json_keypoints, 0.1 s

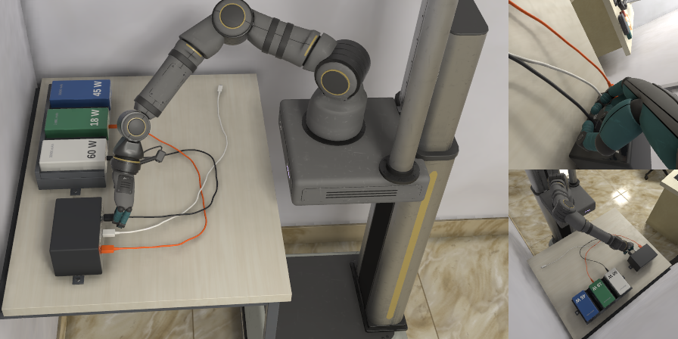R 559 173 43, 29 1 -96, -1 100 0, 5, tips 15 26 91, 15 52 92, 5 36 62. Base. Camera 413 1276 1281, -10 -71 -70, -99 9 5
{"arm": {"points": [523.7, 172.4, 157.4, 559.1, 160.4, 42.7, 558.9, 185.8, 42.8], "thumb": [14.6, 26.1, 90.9], "index": [14.9, 52.2, 92.0], "middle": [5.4, 35.9, 62.3]}, "base": [0.0, 0.0, 0.000]}

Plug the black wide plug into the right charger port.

{"arm": {"points": [525.0, 171.5, 157.5, 560.4, 161.5, 42.8, 560.2, 182.8, 42.9], "thumb": [14.4, 28.1, 90.7], "index": [15.4, 47.3, 92.0], "middle": [5.4, 36.1, 62.8]}}
